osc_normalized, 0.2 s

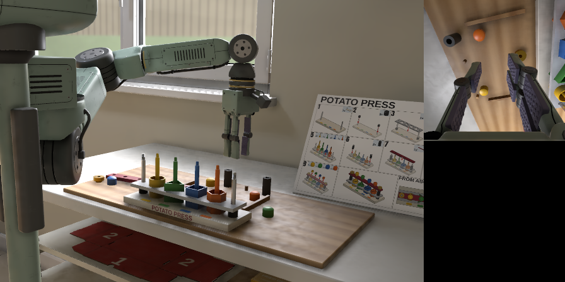R 700 -73 942, -2 0 -100, -100 10 2, 38. Base. Camera -202 -748 1184, 75 63 -19, 65 -76 3

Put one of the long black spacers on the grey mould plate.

[0.254, -0.105, -0.060, 0.000, -0.008, 0.154, 0.37, 0.000, 0.000, 0.000]
